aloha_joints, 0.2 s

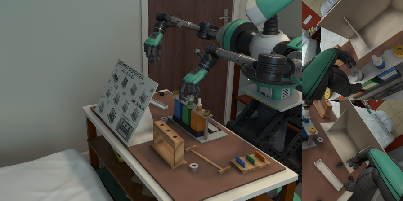R joints -44 80 72 115 101 -74 -13, 420 -389 1056, 0 0 -100, 86 50 0, 37, tips 15 21 124, 24 73 125, 6 73 125, -10 40 67, -21 39 60. L joints 107 21 -94 117 61 -90 97, 432 -43 984, 0 0 -100, -100 -1 0, 47, tips 15 -16 124, 24 -78 126, 6 -77 125, -10 -40 66, -21 -39 59. Torso joints 239. Base. Camera 1271 1227 1627, -42 -82 -40, -89 46 -1
[1.875, 0.367, -1.649, 2.039, 1.064, -1.563, 1.697, 0.49, 0.015, -0.016, 0.124, 0.024, -0.078, 0.126, 0.006, -0.077, 0.125, -0.010, -0.040, 0.066, -0.021, -0.039, 0.059, -0.766, 1.390, 1.250, 2.010, 1.766, -1.298, -0.234, 0.38, 0.015, 0.021, 0.124, 0.024, 0.073, 0.125, 0.006, 0.073, 0.125, -0.010, 0.040, 0.067, -0.021, 0.039, 0.060, 0.239, 0.000, 0.000, 0.000]

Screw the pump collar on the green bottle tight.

[1.876, 0.386, -1.657, 2.018, 1.061, -1.537, 1.665, 0.49, 0.015, -0.015, 0.124, 0.024, -0.078, 0.126, 0.006, -0.077, 0.125, -0.010, -0.040, 0.066, -0.021, -0.039, 0.059, -0.766, 1.391, 1.249, 2.010, 1.765, -1.297, -0.233, 0.38, 0.015, 0.021, 0.124, 0.024, 0.073, 0.125, 0.006, 0.072, 0.125, -0.011, 0.040, 0.066, -0.022, 0.039, 0.060, 0.239, 0.000, 0.000, 0.000]
